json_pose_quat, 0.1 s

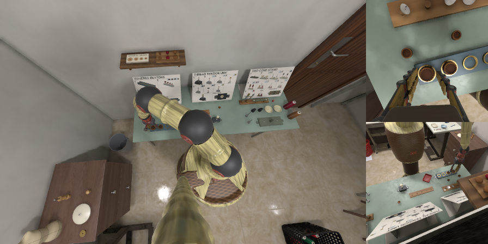R 443 401 41, 0 0 -100, -29 -96 0, 54. Base. Camera 33 189 1127, 35 -6 -93, -17 -99 1
{"arm": {"position": [0.443, 0.401, 0.041], "rotation": [0.001, 0.989, -0.148, 0.001], "gripper": 0.054}, "base": [0.000, 0.000, 0.000]}

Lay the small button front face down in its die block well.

{"arm": {"position": [0.449, 0.403, 0.054], "rotation": [0.002, 0.989, -0.146, 0.001]}}
